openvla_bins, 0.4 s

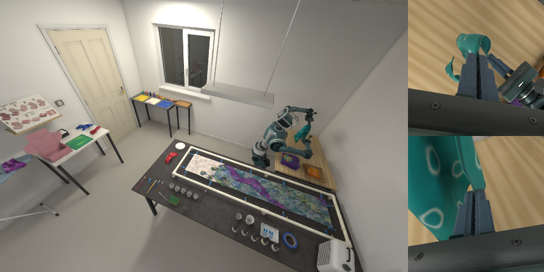R 1419 46 1918, 48 -19 85, 84 38 -39, 2. L 1418 -162 1837, 40 72 57, 0 62 -79, 2. Base. Camera 2221, 6 -75 -66

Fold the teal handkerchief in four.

114 134 111 103 116 133 4 124 129 135 120 166 157 8 128 128 128
